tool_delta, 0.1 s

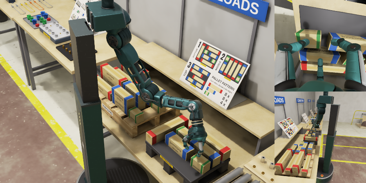R 303 1314 1380, 1 100 0, -23 0 97, 76, tips 0 -44 152, 37 21 151, -46 27 153. Base. Camera 1520, 0 56 83, 100 1 0

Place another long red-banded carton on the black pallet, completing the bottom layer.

R504556492500501485499t500501500i500500500m501499500 B500500500
